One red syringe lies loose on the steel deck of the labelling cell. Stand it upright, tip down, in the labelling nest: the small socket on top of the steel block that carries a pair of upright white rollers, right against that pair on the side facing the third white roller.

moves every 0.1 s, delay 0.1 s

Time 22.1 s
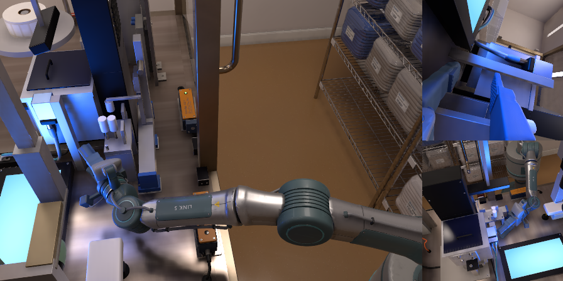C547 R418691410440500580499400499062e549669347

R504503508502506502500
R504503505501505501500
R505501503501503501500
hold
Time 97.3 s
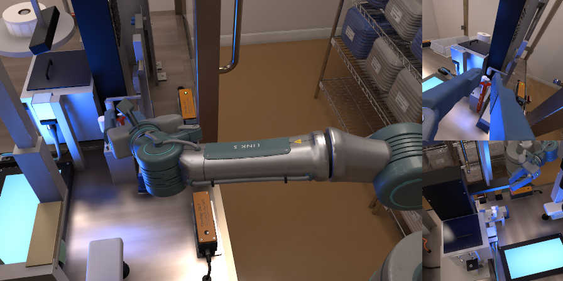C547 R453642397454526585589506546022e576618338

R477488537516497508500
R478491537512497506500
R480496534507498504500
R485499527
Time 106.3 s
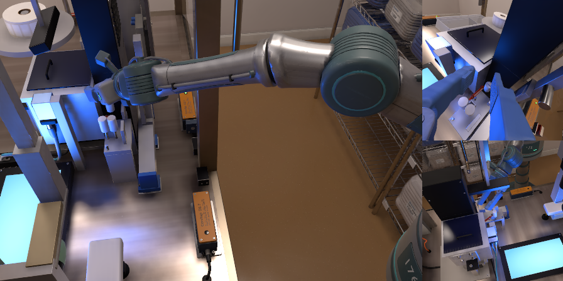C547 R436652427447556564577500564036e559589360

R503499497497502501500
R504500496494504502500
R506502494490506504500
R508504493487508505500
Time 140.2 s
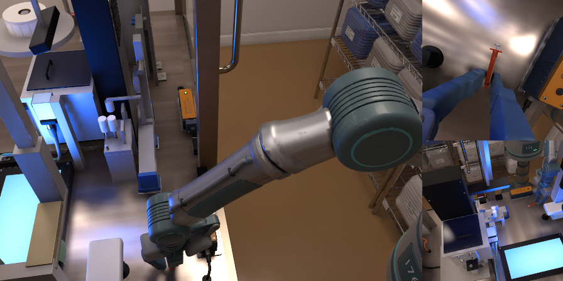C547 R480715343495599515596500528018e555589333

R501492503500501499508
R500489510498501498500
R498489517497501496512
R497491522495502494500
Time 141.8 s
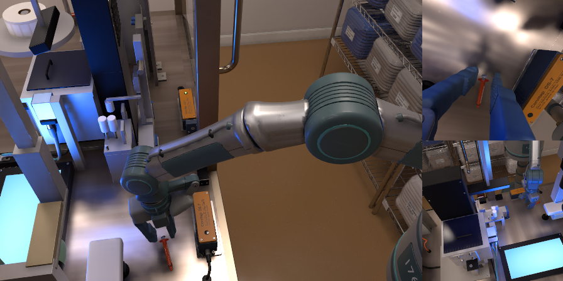C547 R476713360512599503596488524030e551601347

R500503502
R500502502
R501502502
R501502500
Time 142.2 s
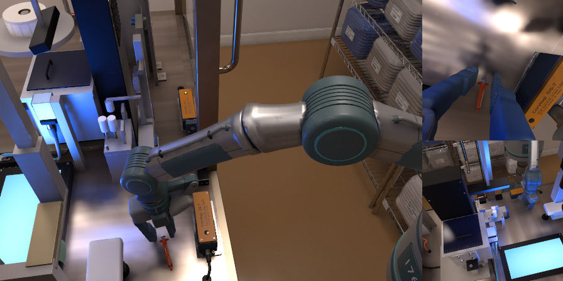C547 R476714361512599503596488524030e551603347

R502503499
R502503499
R502503499
R501503499
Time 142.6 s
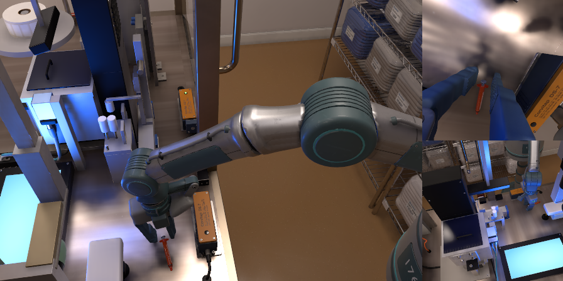C547 R476716361512599503596488524030e551604347

R501503499
R501498499
hold
hold
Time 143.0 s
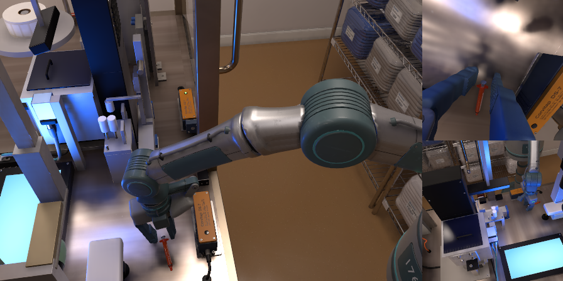C547 R476716361512599503596488524030e551605347

hold
hold
hold
R502498498
R502498496
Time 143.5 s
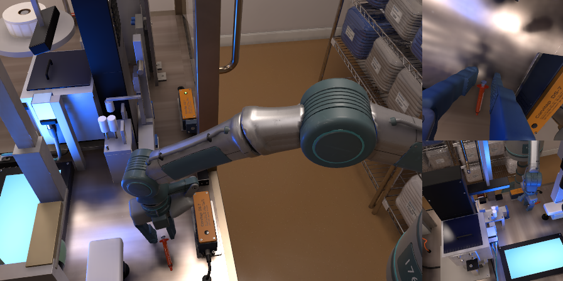C547 R476716361512599503596488524030e551604347

R502498495
R501499495
hold
hold
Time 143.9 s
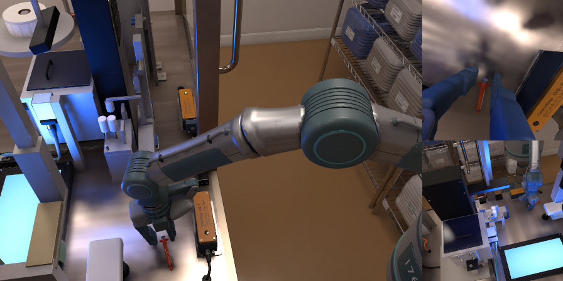C547 R476716359512599503596488524030e551604346

hold
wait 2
R502499499500500499496
hold
R501499499500500500490
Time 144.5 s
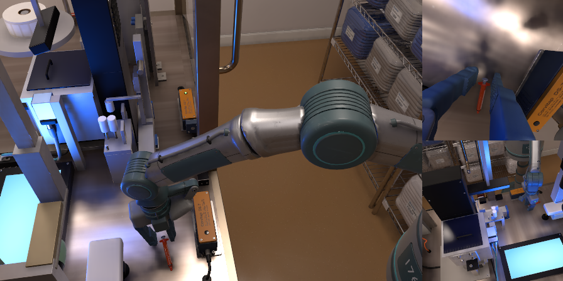C547 R476716359512599503596487524028e550605347

hold
hold
hold
R502499499500500500490
R502499499500500500490
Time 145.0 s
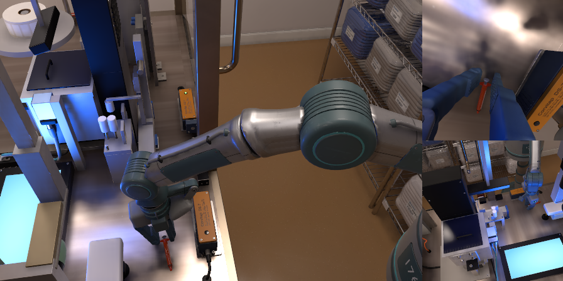C547 R476716359512599503596488524022e550605347

R502499499500500500490
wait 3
R501496499
R501491500
R501482500
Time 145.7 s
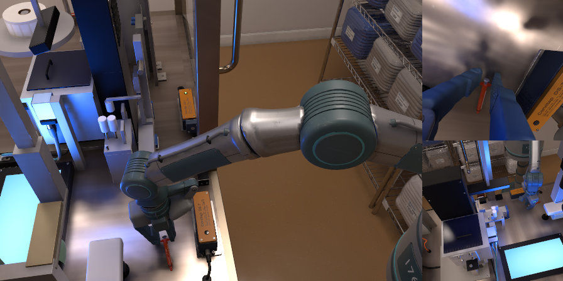C547 R476715359512599503596487524022e551604347

R501472500501500501500
R500460501503500501500
R499450503505499502500
R497447506508498504500
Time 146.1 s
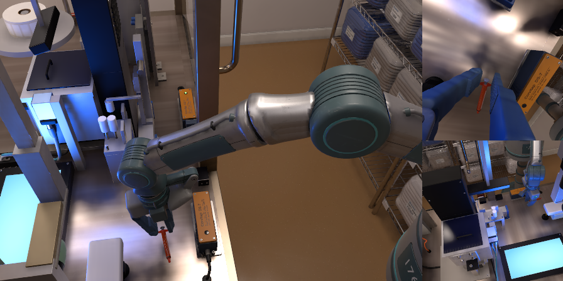C547 R476701360510599506596489524022e554594345

R496447509512498506500
R495451511515497507500
R493454512516497508500
R493459513517496508500
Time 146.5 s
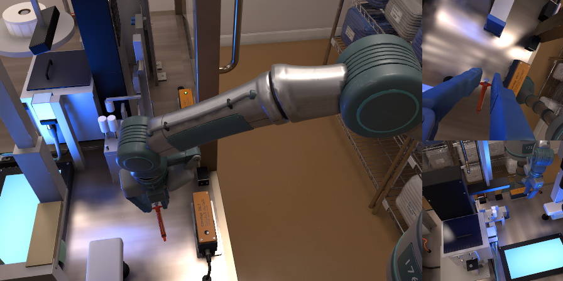C547 R473681364500597524596494526022e560580341

R492463514518496509500
R491466515518496509500
R491468516518497509500
R490470517518497509500
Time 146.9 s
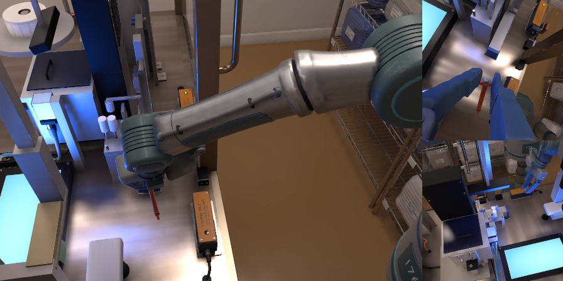C547 R469667371487587547596499529022e565572337

R490473517519496509500
R489474518519496509500
R489475519518496509500
R489476520518496509500
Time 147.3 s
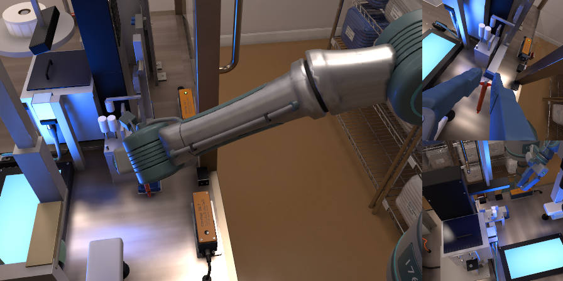C547 R464657379474571566594503535022e567569335

R488477520518496510500
R487478521518496510500
R487479522519496509500
R486480524519497509500
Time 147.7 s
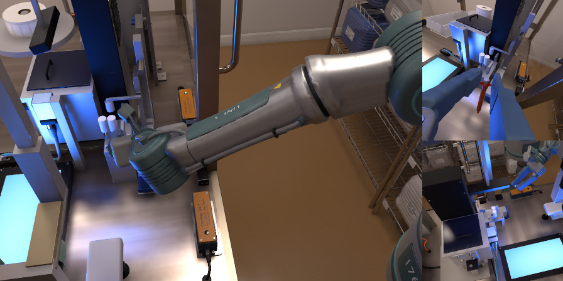C547 R458648388462548579591505541022e566570335

R485481525518497509500
R484482528518496509500
R482483530518496509500
R480484533517496509500
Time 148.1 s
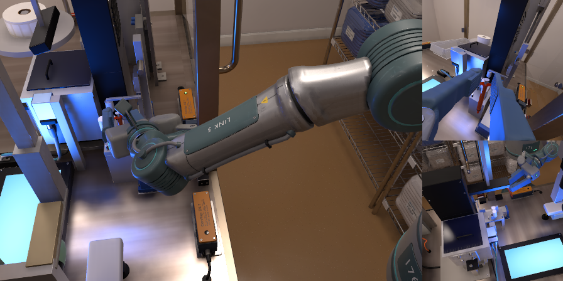C547 R451641399454522586589506546022e562577339

R478487537516497508500
R478491537512497506500
R480496534507498504500
R485498526
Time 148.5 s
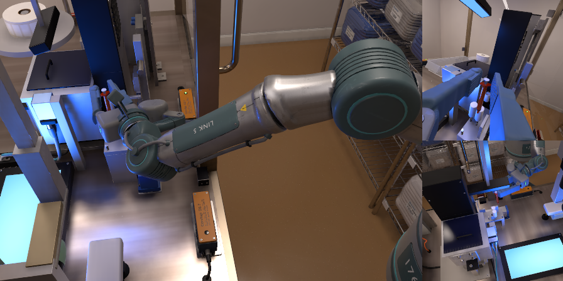C547 R441638414450504586587505550022e556588346

R491501517
R496500509
hold
R501499500
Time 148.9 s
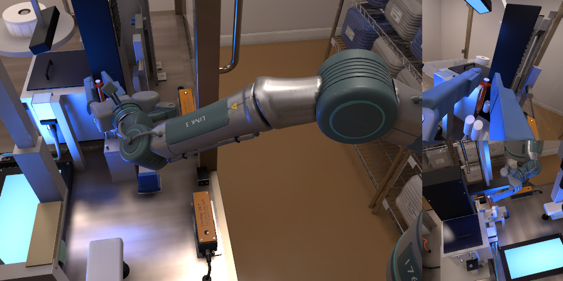C547 R438639419449503586586505550022e555593349

hold
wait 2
R502500499
R502502499
R502507499501500499500
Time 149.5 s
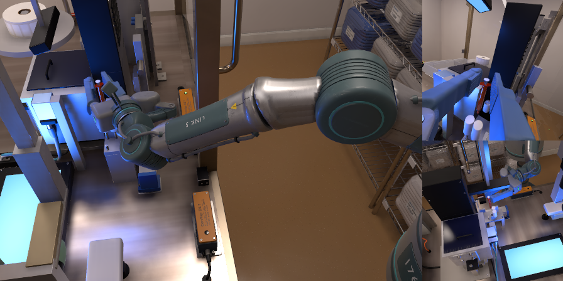C547 R438640419449503586586505550022e555593349

R502511499
R501515499501500499500
R501516499
R502515499
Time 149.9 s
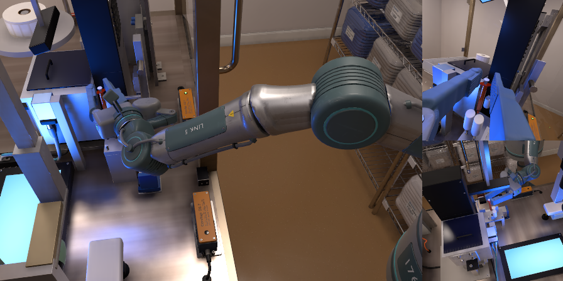C547 R438646419450503586586504550022e553597349

R502513499
R502509499
R502505499
R502501499
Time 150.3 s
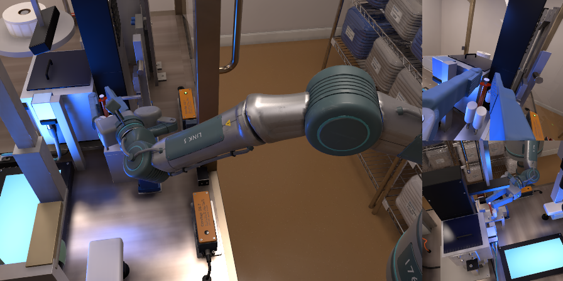C547 R438650419449503586586504550022e552600350

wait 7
R502498498
hold
hold
hold
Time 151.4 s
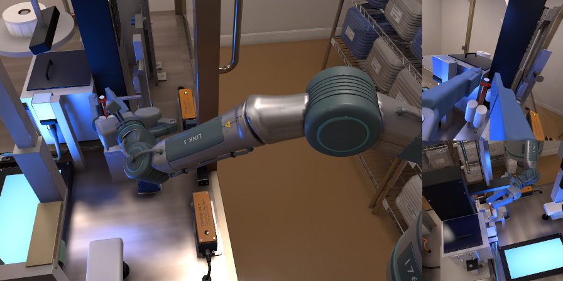C547 R438651419449503586586504550022e552600349

hold
R502499499499500500500
R502500499
R502501499498500499500
R502502499
R502501498499500500500
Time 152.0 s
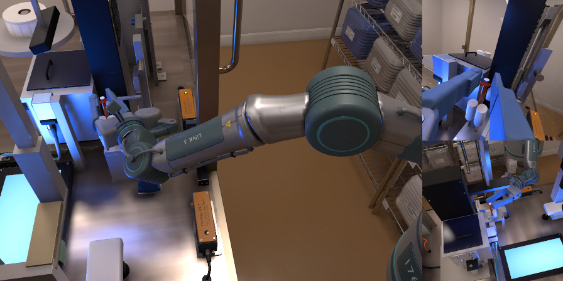C547 R438652419450505586586504550022e552600349

R502502498499500500500
R502502498499500500500
R502501499
R502501499
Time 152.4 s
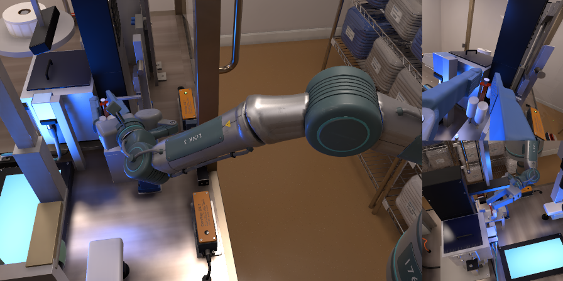C547 R438653419450507586586505550022e552600349

R502501499
R502501499
R502501499
hold
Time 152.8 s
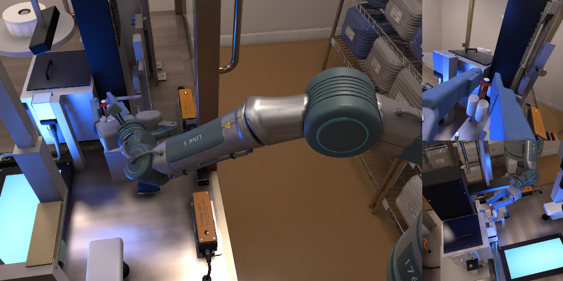C547 R438654419450507586586505550022e552601349

hold
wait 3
R501498499
hold
R501499499
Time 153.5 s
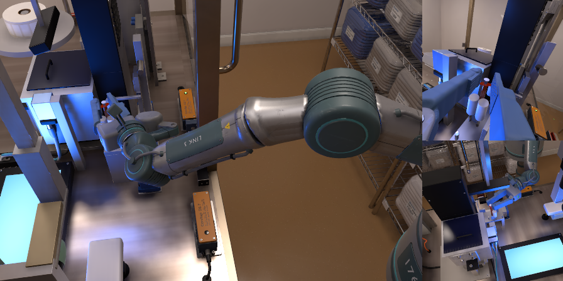C547 R438655419450507586586505550022e552601349

R501499499
R501499499
R501499499
hold
